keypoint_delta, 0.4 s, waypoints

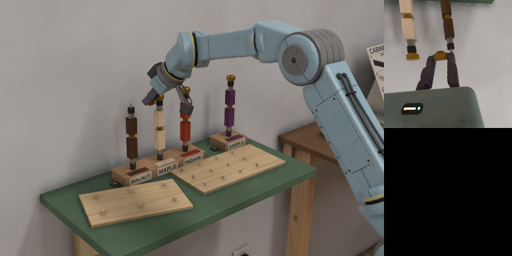R -103 484 1332, -57 75 33, -50 1 -87, 25. Base. Camera 1598, 0 39 92, 100 -1 0

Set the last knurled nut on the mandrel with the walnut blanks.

R455492511490501487502500501 B500500500
